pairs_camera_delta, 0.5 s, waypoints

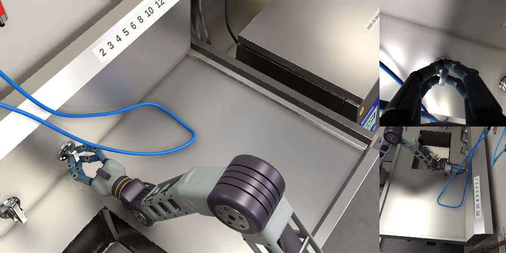R -290 85 1283, -78 -42 47, -55 81 -21, 0, tips 18 -2 147, 18 7 148, -18 12 145, -18 -15 147. Camera 1189, 0 -57 -82

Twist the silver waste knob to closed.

position x=-4 y=+3 z=-3 rotation rx=-10.4 ry=-5.9 rz=+5.1 grip=+22 thumb thumb_x=+0 thumb_y=-19 thumb_z=-1 index index_x=+0 index_y=+14 index_z=-2 middle middle_x=+0 middle_y=+10 middle_z=+1 ring ring_x=+0 ring_y=-6 ring_z=+0
